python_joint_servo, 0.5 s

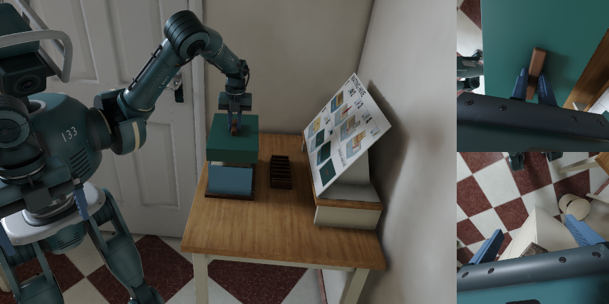R joints 124 27 -88 105 -56 98 -98, 347 -64 344, 0 0 -100, 0 100 0, 110. L joints 148 18 91 112 39 56 21, 115 589 219, 0 0 -100, 72 70 0, 18. Torso joints 364. Base. Camera 844 -97 762, -62 56 -54, 66 75 1
right.servo_j([2.159, 0.474, -1.530, 1.841, -0.979, 1.716, -1.719])
right.gripper.move(0.110)
left.servo_j([2.576, 0.323, 1.597, 1.948, 0.689, 0.977, 0.372])
left.gripper.move(0.018)
torso.move(0.364)
base.move(0.000, 0.000, 0.000)

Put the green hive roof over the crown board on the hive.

right.servo_j([2.158, 0.476, -1.530, 1.842, -0.979, 1.715, -1.719])
left.servo_j([2.576, 0.318, 1.612, 1.968, 0.692, 0.962, 0.353])
left.gripper.move(0.000)
